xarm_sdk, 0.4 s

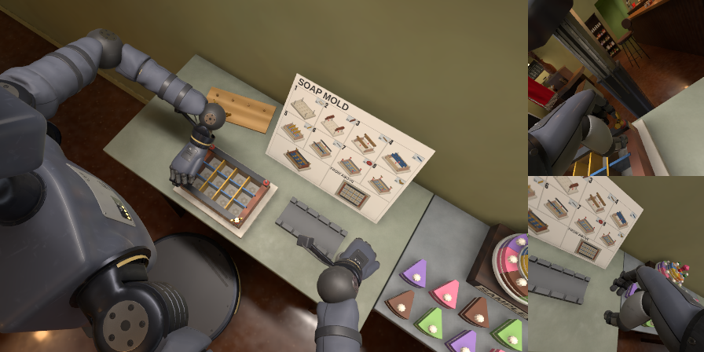R 440 -372 198, -1 0 -100, 100 -1 -1, 36, tips 15 21 125, 24 72 126, 6 72 126, -10 40 66, -21 39 59. L 278 111 89, -27 -6 -96, 94 21 -28, 21, tips 15 -21 124, 14 -70 125, 7 -43 74, -10 -40 66, -22 -39 60. Base. Camera 200 -334 1054, 25 28 -93, 75 -66 1
right.set_servo_cartesian([440.3, -372.0, 198.0, -179.5, -0.1, 89.7])
right.set_gripper_position(317)
right.move_thumb(14.8, 21.4, 124.8)
right.move_index(24.3, 72.3, 125.5)
right.move_middle(6.3, 72.2, 125.8)
right.move_ring(-9.9, 40.2, 65.8)
right.move_little(-21.0, 38.7, 59.4)
left.set_servo_cartesian([277.9, 110.8, 89.2, -164.0, 0.1, 102.6])
left.set_gripper_position(183)
left.move_thumb(14.9, -21.2, 123.9)
left.move_index(14.3, -70.5, 125.2)
left.move_middle(6.5, -43.3, 73.9)
left.move_ring(-9.8, -40.2, 66.1)
left.move_little(-21.7, -39.2, 59.8)
base.move(0.0, 0.0, 0.0)

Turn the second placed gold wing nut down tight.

right.set_servo_cartesian([440.0, -371.7, 198.3, -179.6, 0.0, 89.7])
right.move_thumb(15.0, 21.5, 124.8)
right.move_middle(6.3, 72.3, 125.8)
right.move_ring(-10.0, 40.3, 65.8)
right.move_little(-21.4, 39.0, 58.7)
left.set_servo_cartesian([296.2, 134.2, 88.8, -163.9, 0.1, 102.6])
left.set_gripper_position(202)
left.move_thumb(15.0, -21.1, 123.9)
left.move_index(14.6, -74.2, 125.3)
left.move_middle(6.4, -43.6, 73.7)
left.move_ring(-9.9, -40.4, 65.4)
left.move_little(-21.6, -39.2, 59.9)
base.move(-0.1, 0.0, 0.0)
